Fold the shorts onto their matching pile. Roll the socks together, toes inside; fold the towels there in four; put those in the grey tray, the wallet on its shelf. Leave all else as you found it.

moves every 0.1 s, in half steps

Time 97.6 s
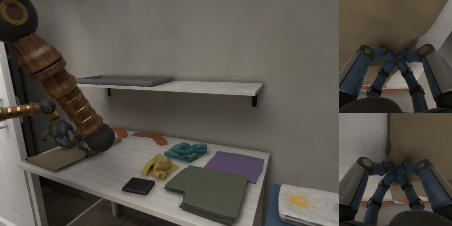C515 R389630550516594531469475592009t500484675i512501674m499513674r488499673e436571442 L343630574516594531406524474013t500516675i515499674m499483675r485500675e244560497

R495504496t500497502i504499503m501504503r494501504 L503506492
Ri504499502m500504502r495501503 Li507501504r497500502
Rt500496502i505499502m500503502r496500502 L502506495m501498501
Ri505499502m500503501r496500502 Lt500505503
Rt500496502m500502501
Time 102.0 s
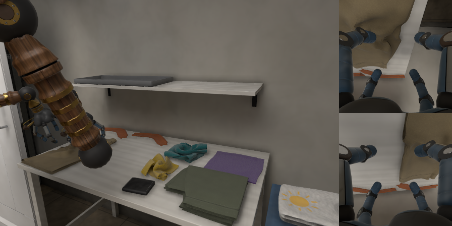C515 R390608534510592538469466589110t500435679i564500679m500565679r436500679e437577425 L329609565523592533408532476110t500565679i565500679m500435679r435500679e227553486

R480490449504500503500e483516455 L474488455500502496500
R479492450505500504500e488512455 L474490455502500495500
R479494450504500503500 L473492453500500496500
R478494449504498503500 L474494450500502496500
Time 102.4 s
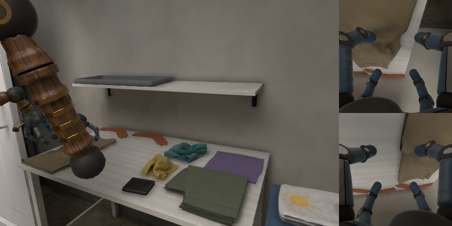C515 R385606523507590542469462587110t500435679i564500679m500565679r436500679e434580414 L323607555527590534410535476110t500565679i565500679m500435679r435500679e219550474

R476494449504498503500 L475494452500502496500
R478496449502500504500 L475494452
R478498449502500504500 L475496452501500497500e481490438
R477498451 L475498452500500496500e491500421
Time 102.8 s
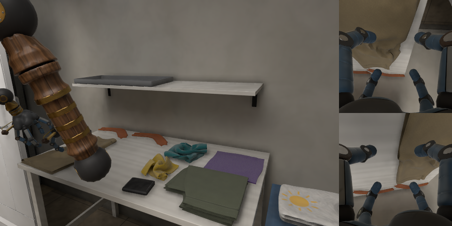C515 R380606514505589545469459586110t500435679i564500679m500565679r436500679e440579408 L318606546529589535410538477110t500565679i565500679m500435679r435500679e213546461

R477498451501498502500 L477498451500500496500e490496424
R478498453502498504500 L479496455e495496430
R483500459502500504500 L481498460499502498500e505502432
R486500469501500502500 L487500471e504502448
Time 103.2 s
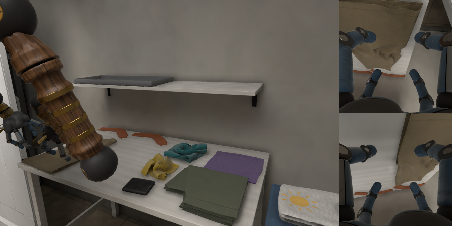C515 R375605503503588547470456585110t500435679i564500679m500565679r436500679e446578406 L313606535531588535411540478110t500565679i565500679m500435679r435500679e213546443

R491500478 L490500481e497494472
R494500489 L496498488500500500500e494492489
Le496496497
R501500497
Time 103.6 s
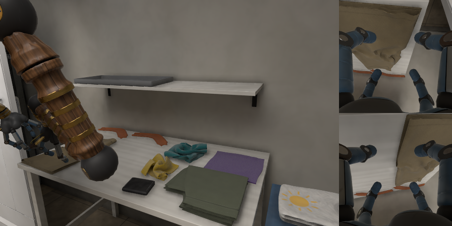C515 R374606502503588547470456585110t500435679i564500679m500565679r436500679e447577405 L312606534532588535411541478110t500565679i565500679m500435679r435500679e213545440

hold
L501498497
R504498498
L502500499 B499501500
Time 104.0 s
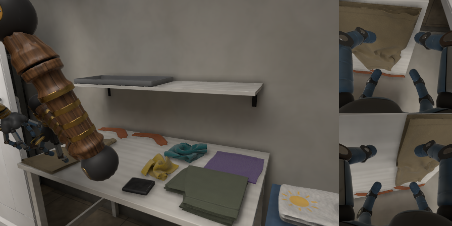C515 R374606502503588547470456585110t500435679i564500679m500565679r436500679e447577405 L312606534532588535411540478110t500565679i565500679m500435679r435500679e213545440

R506498499 L506500499 B498502500
R507498501 L509498500 B497503500
R509500500 L509498500 B497504500
R512500501 L512498501 B496505500
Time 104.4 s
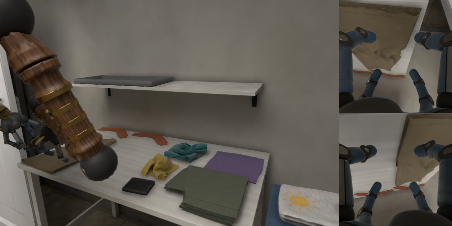C515 R374606502503588547470456585110t500435679i564500679m500565679r436500679e447577405 L312606534532588535411540478110t500565679i565500679m500435679r435500679e212546440

R514500502 L514498502 B495505500
R516498501 L517498502 B495505500
R519498501 L519498501 B494506500
R522500504 L520498503 B493507500
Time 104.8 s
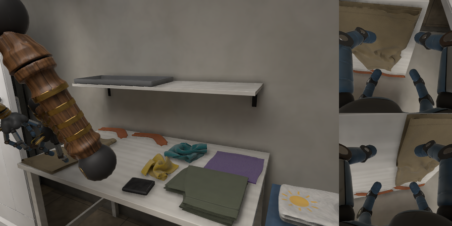C515 R374606502503588547470456585110t500435679i564500679m500565679r436500679e446576403 L312606534532588534411540478110t500565679i565500679m500435679r435500679e211549442

R522500504 L521498505 B493508500
R522498504 L522498504 B492509500
R525498505e513496491 L524500503 B491509500
R525498505e513496491 L525498505 B491510499
